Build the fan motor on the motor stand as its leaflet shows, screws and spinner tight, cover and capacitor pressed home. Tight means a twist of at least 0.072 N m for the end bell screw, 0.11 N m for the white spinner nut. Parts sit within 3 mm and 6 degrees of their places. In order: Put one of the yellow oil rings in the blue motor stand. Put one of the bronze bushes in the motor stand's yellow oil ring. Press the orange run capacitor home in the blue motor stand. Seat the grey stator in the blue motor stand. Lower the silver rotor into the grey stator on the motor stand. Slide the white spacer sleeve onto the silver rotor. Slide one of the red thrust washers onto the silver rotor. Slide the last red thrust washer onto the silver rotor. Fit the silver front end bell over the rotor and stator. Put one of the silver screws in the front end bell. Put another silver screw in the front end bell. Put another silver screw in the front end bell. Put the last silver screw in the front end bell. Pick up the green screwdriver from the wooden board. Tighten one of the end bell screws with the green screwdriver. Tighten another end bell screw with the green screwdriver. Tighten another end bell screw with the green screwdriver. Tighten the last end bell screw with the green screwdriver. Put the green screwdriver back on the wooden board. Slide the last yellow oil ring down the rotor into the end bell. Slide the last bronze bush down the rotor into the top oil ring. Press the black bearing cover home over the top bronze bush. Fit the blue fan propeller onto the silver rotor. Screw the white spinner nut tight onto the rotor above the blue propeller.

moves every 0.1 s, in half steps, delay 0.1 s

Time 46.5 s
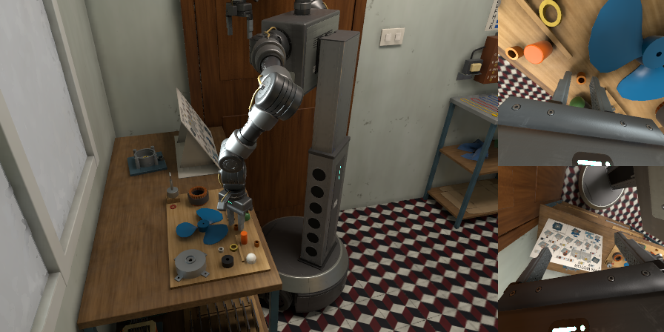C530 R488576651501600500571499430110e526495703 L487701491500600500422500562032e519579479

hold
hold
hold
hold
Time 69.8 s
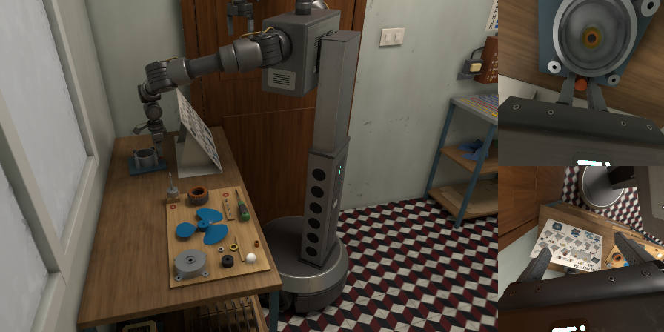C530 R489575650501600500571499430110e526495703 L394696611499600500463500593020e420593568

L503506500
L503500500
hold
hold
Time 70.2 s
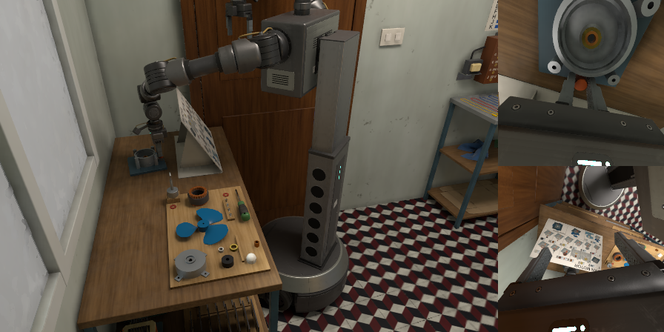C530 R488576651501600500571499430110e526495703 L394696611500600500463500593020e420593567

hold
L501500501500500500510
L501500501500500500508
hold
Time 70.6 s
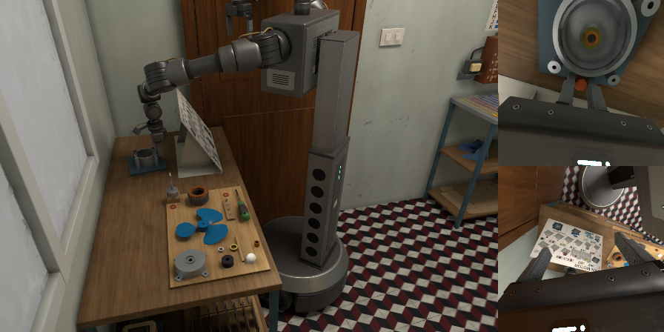C530 R488576651501600500571499430110e526495703 L394696611500600500463500593029e420593567

hold
hold
hold
L501476499
L502452496500500500540
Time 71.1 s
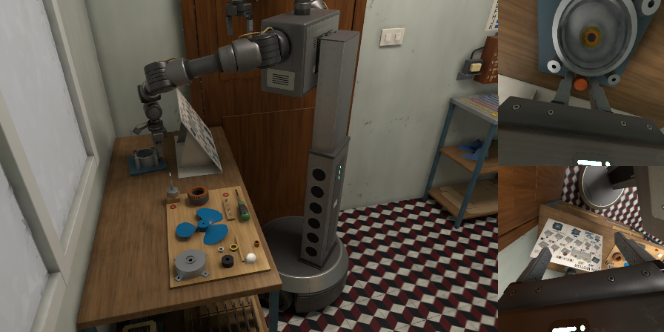C530 R488576651501600500571499430110e526495703 L394695611500600500463500593028e420592567

L510434475500500500540
L522434447500500500540
L532454419500500500540
L541478403501500499533
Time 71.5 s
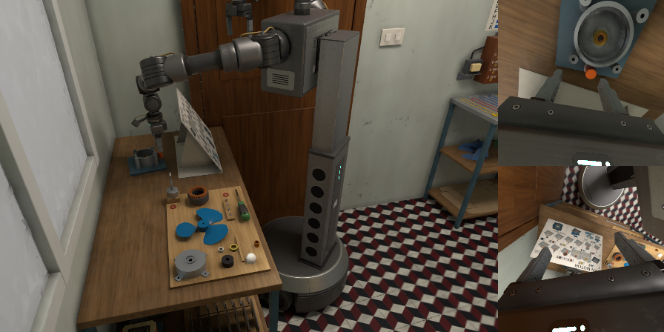C530 R488576651501600500571499430110e526495703 L398683602499600500463500593077e420584554

L548496392
L552498393e536486397
L555496396499500499500
L557488399
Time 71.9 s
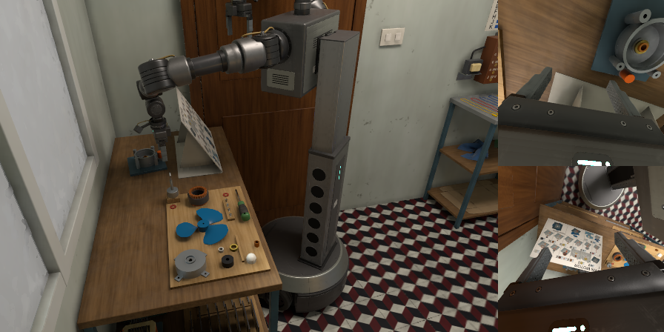C530 R488576650501600500571499430110e526495703 L408682581500600500463500593096e427582532

L557478402
L558468404
L562466408
L567472410
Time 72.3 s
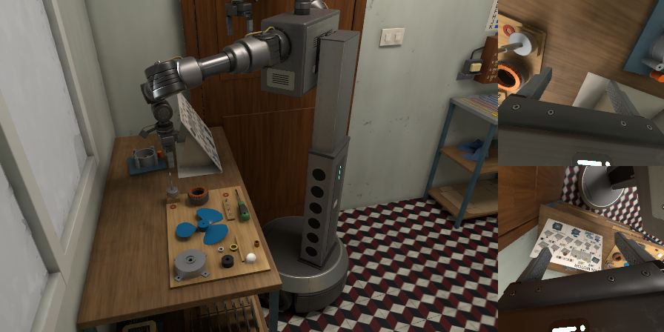C530 R488576651501600500571499430110e526495703 L420676561500600500463500593096e440578512

L569496413
L572520416
L575536421
L577542424
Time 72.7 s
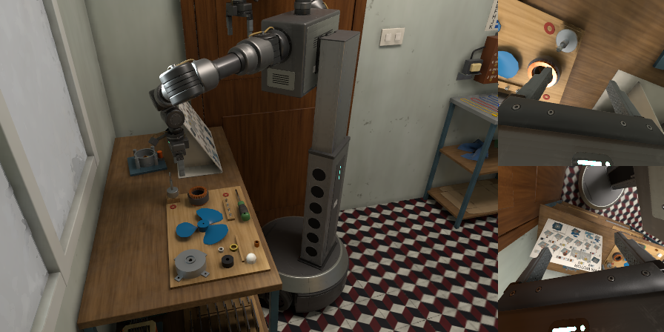C530 R488576651501600500571499430110e526495703 L436680542500600500463500593096e456577497

L574540436
L568534447
L545530467
L526526481e516502494
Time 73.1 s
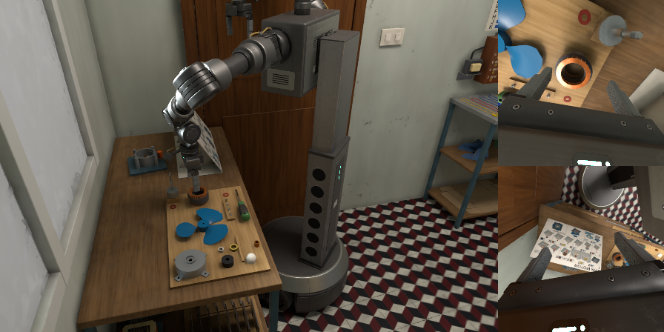C530 R488576650501600500571499430110e526495703 L447686533500600500463500593096e465575491

L510516493e506506497
L501506499
hold
hold
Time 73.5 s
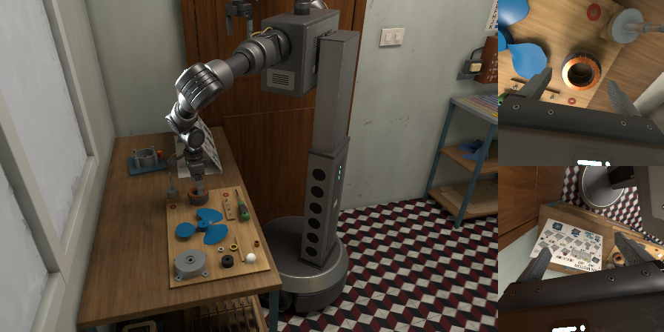C530 R488576651501600500571499430110e526495703 L448688532500600500463500593096e466576491

hold
hold
L501518501
L501536501
L501542501
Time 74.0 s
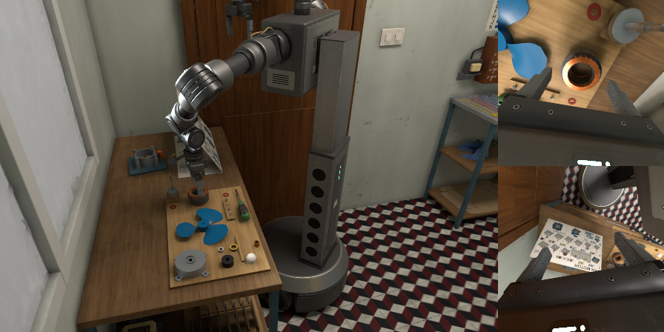C530 R488576651501600500571499430110e526495703 L449690532500600500463500593096e463577492

L501534501
L501526501
L501518499
L500508500
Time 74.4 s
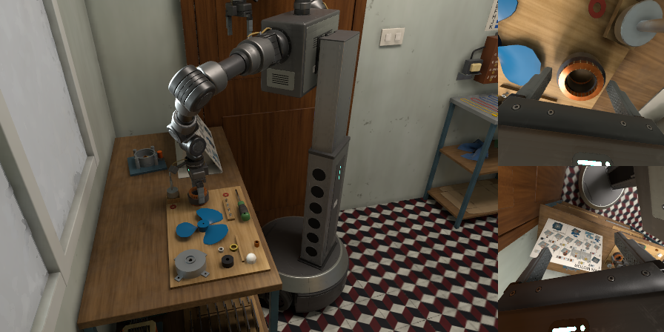C530 R488576651501600500571499430110e526495703 L449697532500600500463500593096e459579495

hold
L500500500
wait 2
L500500500500500500464
hold
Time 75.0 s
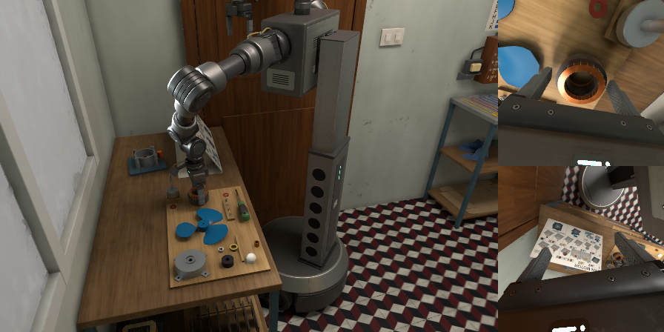C530 R488576651501600500571499430110e526495703 L449698532500600500463500593096e459579495

hold
hold
hold
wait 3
L495478507
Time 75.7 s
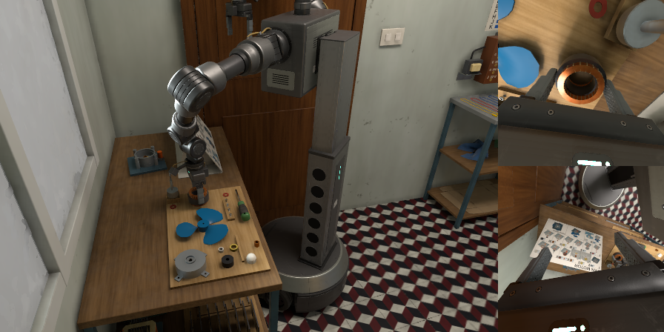C530 R488576651501600500571499430110e526495703 L449698532500600500463500593080e459579495

L488454514
L476426527
L470404535
L462394545
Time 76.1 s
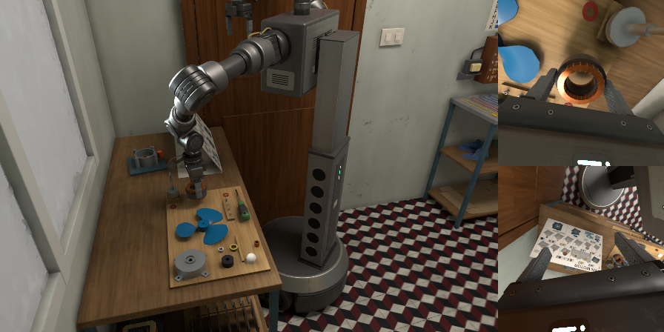C530 R488576650501600500571499430110e526495703 L445688535500600500463500593080e462576493

L455402549
L443428560
L432456570
L425490579
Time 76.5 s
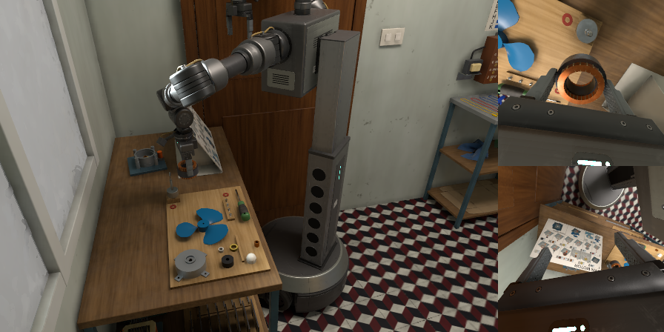C530 R488576650501600500571499430110e526495703 L436672546500600500463500593080e455576498

L424514583
L424524583
L422518584
L424508583
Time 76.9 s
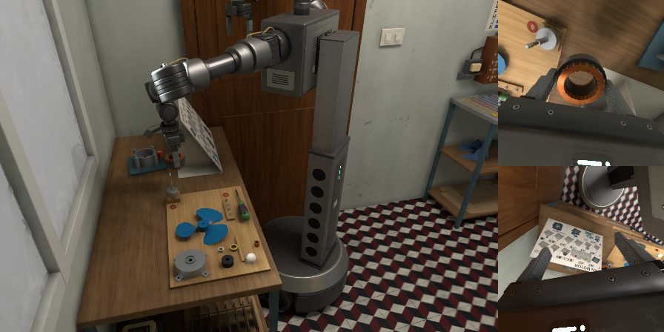C530 R488576651501600500571499430110e526495703 L420675562501600500463500593080e439579514

L424500583
L421496585e442500593
L421494585
L421492585
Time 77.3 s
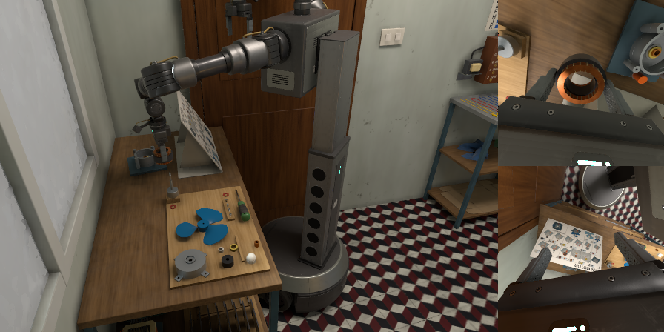C530 R488576650501600500571499430110e526495703 L404677578501600500463500593080e427581533

L424492583
L424496583
L424500580
L436508569
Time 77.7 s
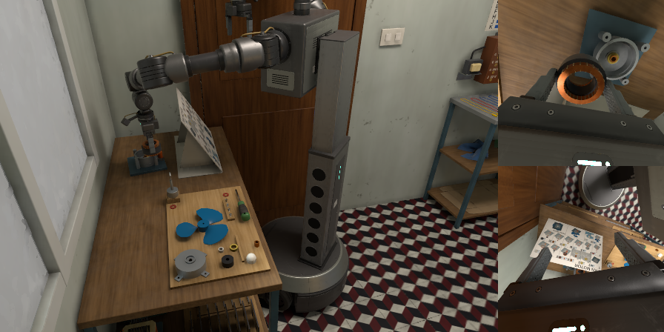C530 R488576651501600500571499430110e526495703 L389677595501600500463500593080e420583554

L449518554
L470522533
L487520512
L499514501
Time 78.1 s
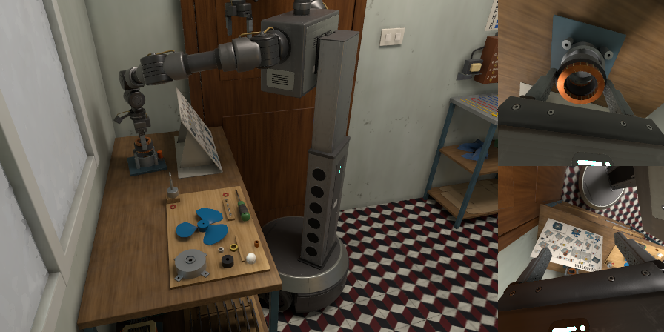C530 R488576651501600500571499430110e526495703 L379681605501600500463500593080e419586567

L503510497
L501506499
L501504499
L501500501
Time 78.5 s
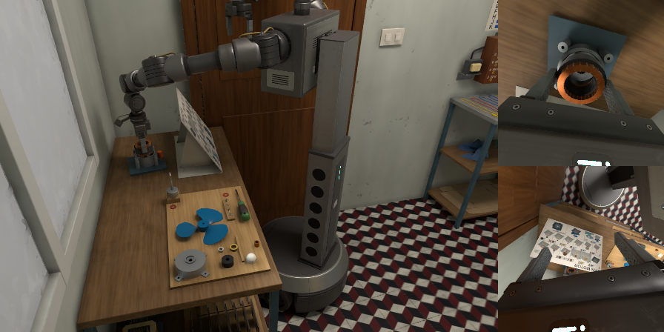C530 R488576650501600500571499430110e526495703 L379684605500600500463500593080e419588568

hold
hold
hold
hold
hold
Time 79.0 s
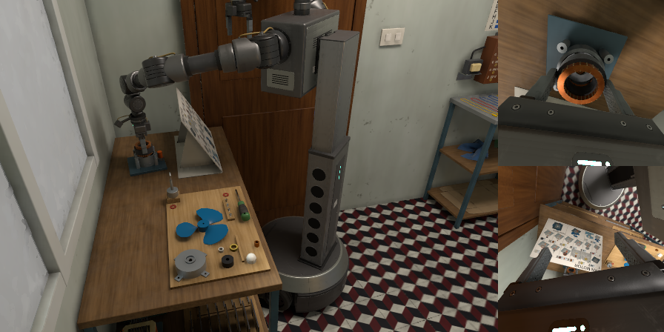C530 R488576651501600500571499430110e526495703 L379685605500600500463500593080e419588568

L503494500
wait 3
L503496500
L501500501
L501504501
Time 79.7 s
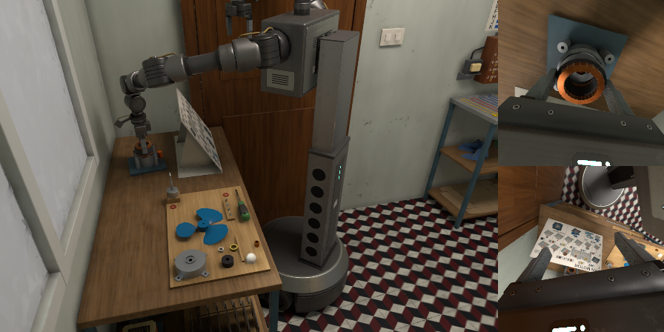C530 R488576651501600500571499430110e526495703 L379685605500600500463500593080e419588568

L501506501
L503506500
L501502501
L501500501
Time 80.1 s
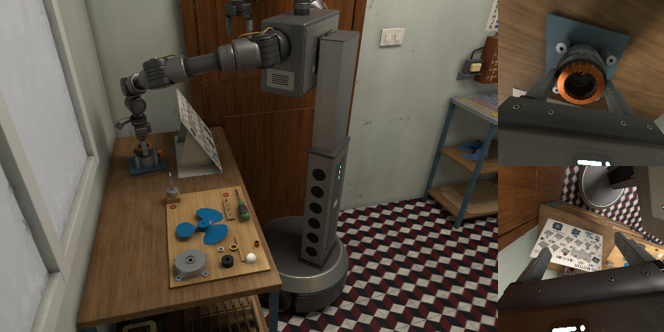C530 R488576651501600500571499430110e526495703 L379688605500600500463500593080e419590568

L501502501
L501504499
L501506499
L501504499
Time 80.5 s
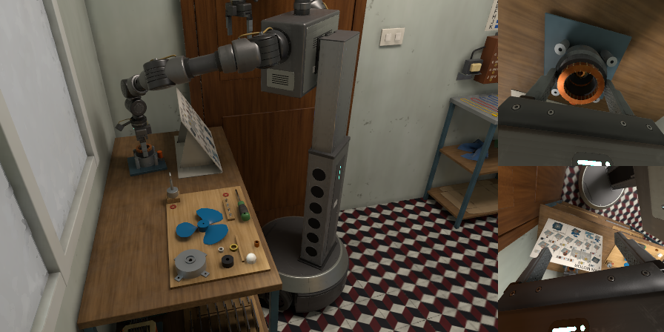C530 R488576651501600500571499430110e526495703 L379689605500600500463500593080e419591569

hold
L501494501
hold
hold
L501498499500500500510
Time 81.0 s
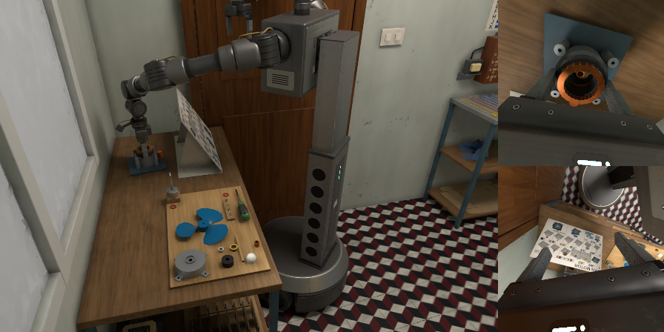C530 R488576651501600500571499430110e526495703 L379690605500600500463500593080e419591569

L501498499500500500507
hold
hold
L500502500
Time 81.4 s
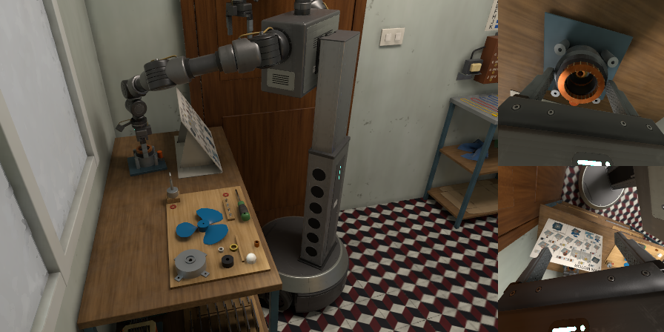C530 R488576651501600500571499430110e526495703 L380690605500600500463500593087e419591569

hold
hold
hold
hold
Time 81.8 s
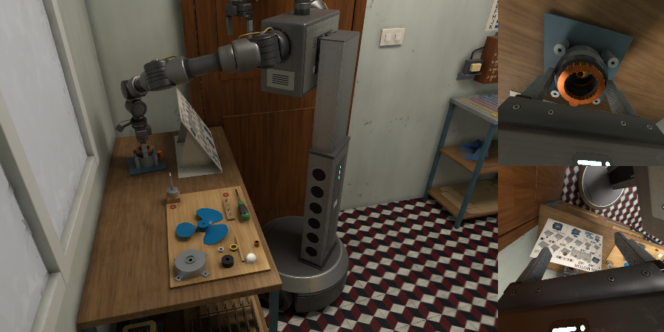C530 R488576651501600500571499430110e526495703 L379690605500600500463500593087e419592569

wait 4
L500500500
hold
hold
L500478500
L502456496500500500460
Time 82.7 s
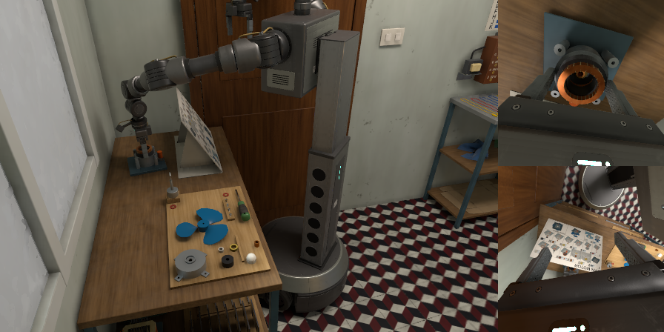C530 R488576651501600500571499430110e526495703 L379689605500600500463500593087e419591569

L514440477500500500460
L532440455500500500460e502454422
L546456429
L557480414500500500460
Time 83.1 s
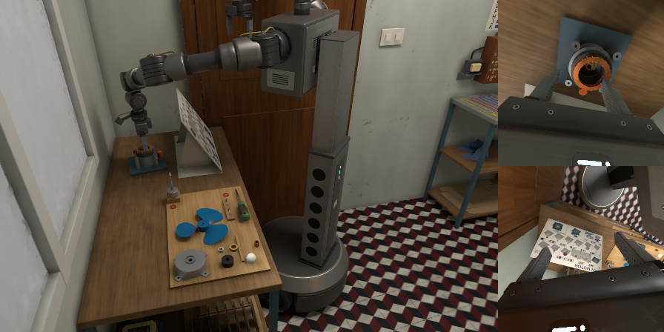C530 R488576651501600500571499430110e526495703 L384678597499600500463500593058e420583555

L560496405500500500468
L560498405
L560494408
L560488408
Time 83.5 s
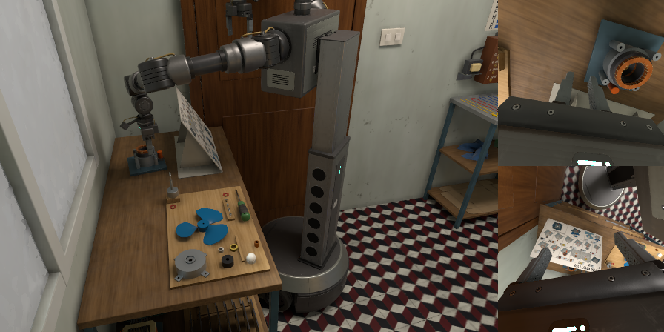C530 R488576651501600500571499430110e526495703 L396677578499600500463500593026e427581533

L559474411
L557462414
L555456415
L554458413
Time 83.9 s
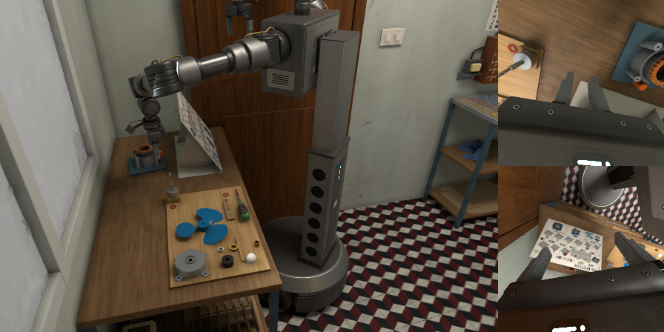C530 R488576651501600500571499430110e526495703 L408670560499600500463500593026e439578514

L557468414
L558482412
L553498419
L544510430
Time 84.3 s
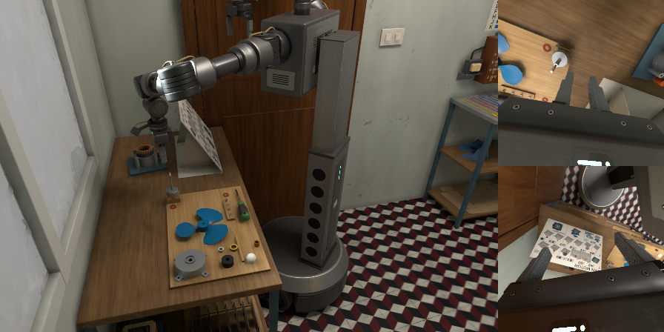C530 R488576651501600500571499430110e526495703 L419666543499600500463500593026e454575499

L532514449
L521512467
L509508483
hold
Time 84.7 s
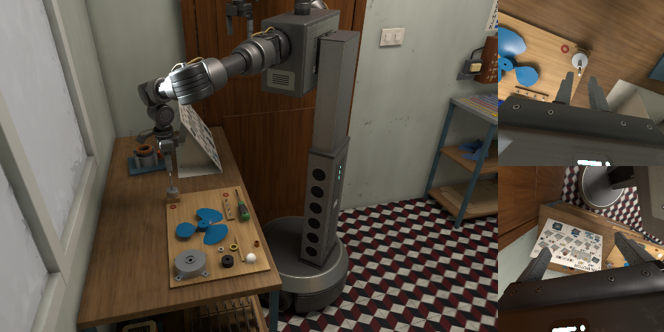C530 R488576651501600500571499430110e526495703 L424669535499600500463500593026e460574494

L500500500
hold
hold
L501516501
L501534501
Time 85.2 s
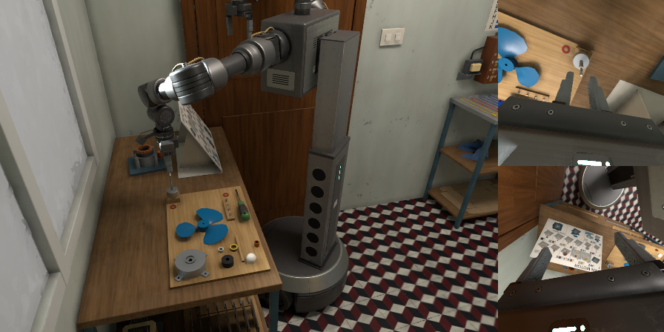C530 R488576651501600500571499430110e526495703 L424671535500600500463500593026e460575494

L501548501
L500550500
L500552500
L500550500500500500500
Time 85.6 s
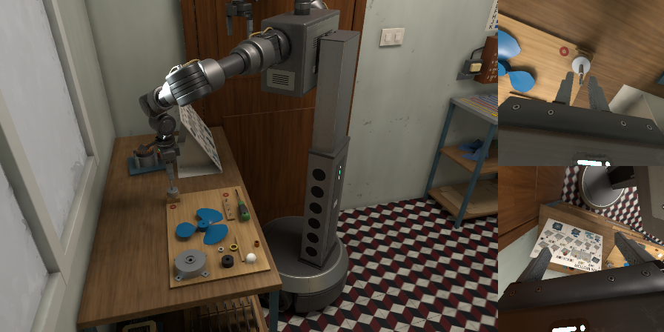C530 R488576651501600500571499430110e526495703 L424680535500600500463500593026e457577497

L501542501
L501532501
L500522500
L500516500
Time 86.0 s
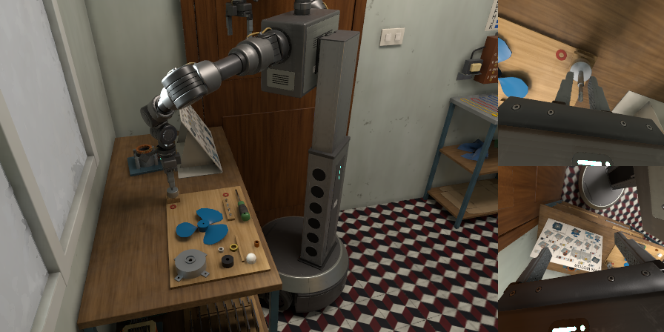C530 R488576651501600500571499430110e526495703 L424687535500600500463500593026e454579499

L500508500
hold
L500500500
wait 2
L501500501500500500474
hold
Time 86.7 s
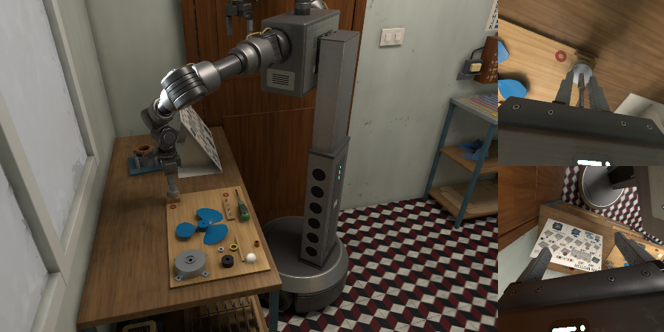C530 R488576651501600500571499430110e526495703 L424688535500600500463500593026e454579499

hold
L500498500
hold
hold
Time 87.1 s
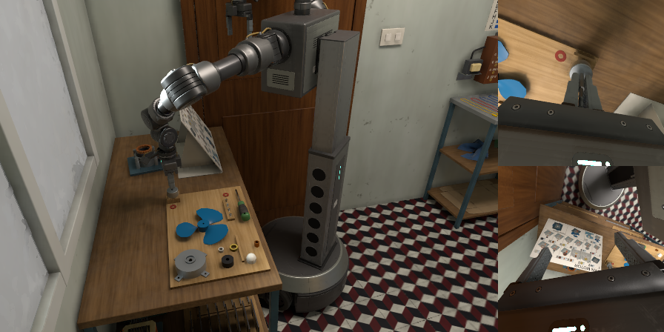C530 R488576651501600500571499430110e526495703 L424688535500600500463500593009e454579499

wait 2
L500476500
L497452506
L480440532
L463444563e460494528
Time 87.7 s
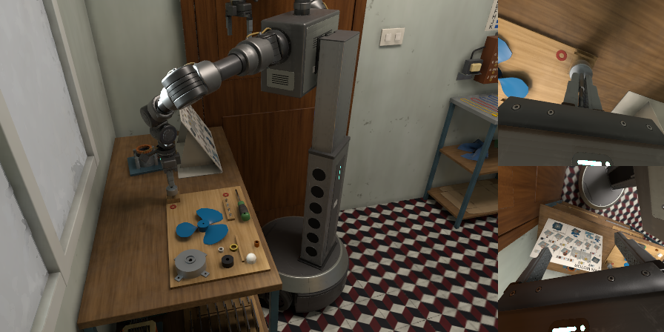C530 R488576650501600500571499430110e526495703 L423683536500600500463500593009e455577498

L446462589e434502558
L436482599e423506573
L436496602e421506583
L434494600
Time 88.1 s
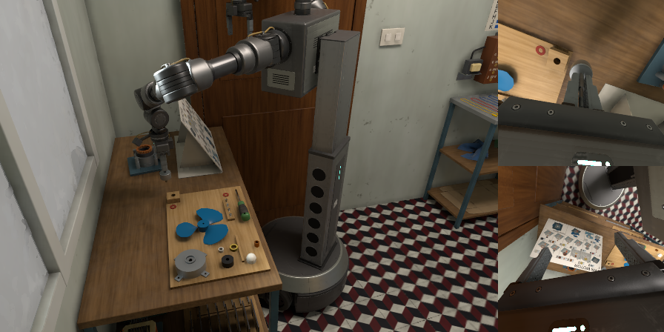C530 R488576651501600500571499430110e526495703 L413677553500600500463500593009e440578512

L439484596
L442474596
L443460595
L443450592
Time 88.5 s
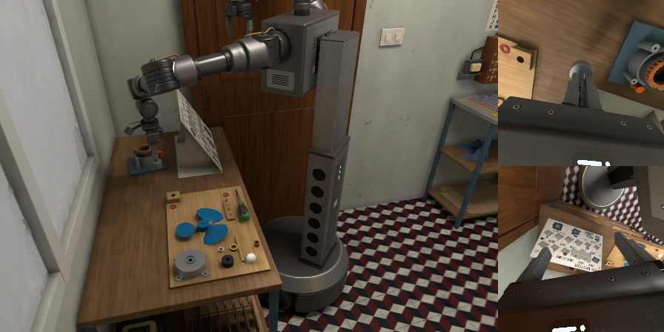C530 R488576650501600500571499430110e526496703 L400674573500600500463500593009e428578529

Re500498500 L445446591e459468589
L443450592e461460597
L440468592e467476606
L442490591e469496609
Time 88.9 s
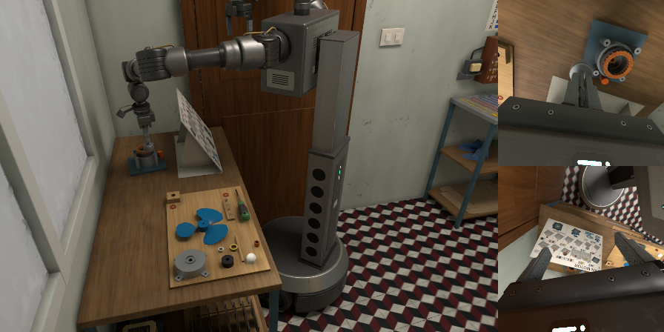C530 R488576651501600500571499430110e526495703 L387664593500600500463500593009e421572549

L455522573e480518594
L471546548e490528569
L485550522
L494536508
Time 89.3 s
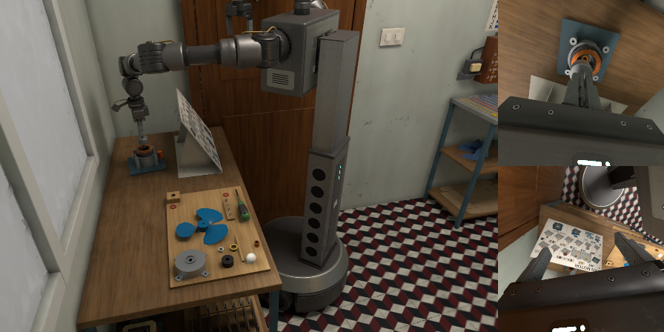C530 R488576651501600500571499430110e526495703 L380670605500600500463500593009e418577564

L500520500
L503512500
L501510501
L501510501
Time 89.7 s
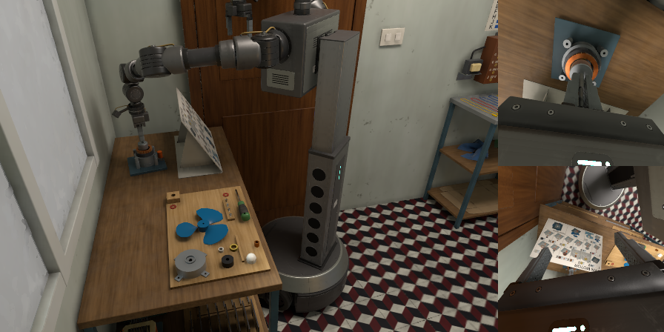C530 R488576650501600500571499430110e526495703 L379674605500600500463500593009e418579566

hold
hold
hold
hold
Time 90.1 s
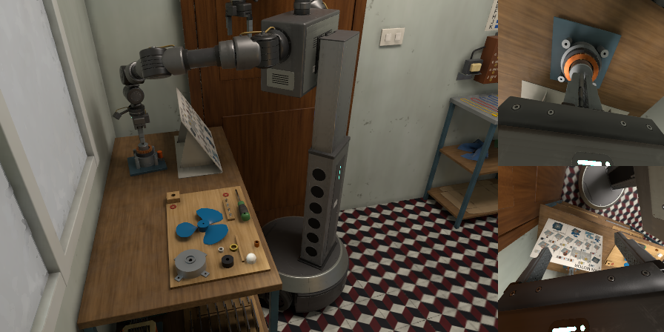C530 R488576651501600500571499430110e526495703 L379676605500600500463500593009e418580566

hold
hold
L500498500
L500502500
L501506501
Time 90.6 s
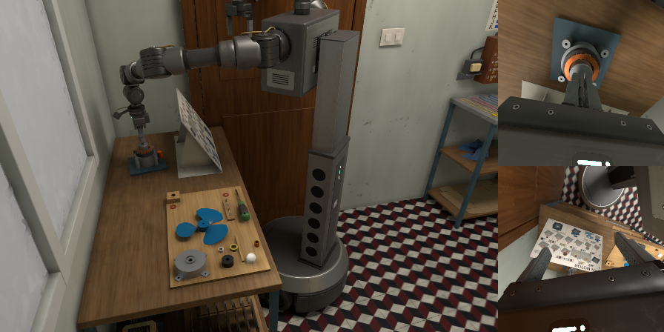C530 R488576651501600500571499430110e526495703 L379676605500600500463500593009e418580566

L503508500
L501508501
L500510500
L500510500
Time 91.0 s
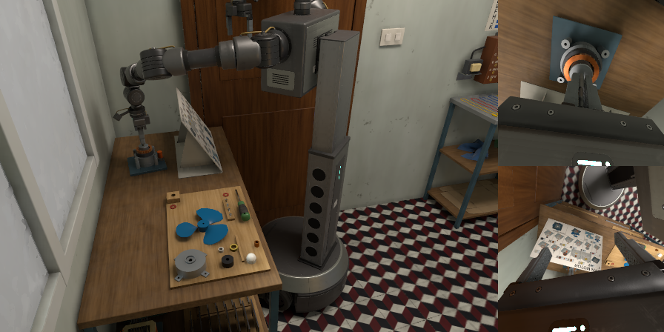C530 R488576651501600500571499430110e526495703 L379678605500600500463500593009e418582567

L501508499
L501504499
L501504499
L500504500
